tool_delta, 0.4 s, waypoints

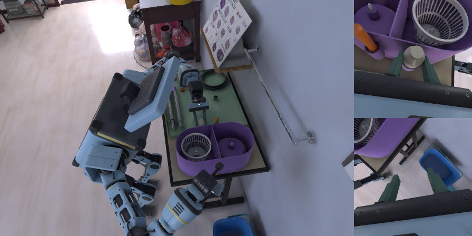R 74 992 420, 17 93 33, 89 0 -45, 60. L 58 1080 834, 11 70 -71, -99 0 -15, 38. Base. Camera 1959, -6 77 63, 100 7 0

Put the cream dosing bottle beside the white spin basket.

R500500500 L498500500500499500514 B500500500
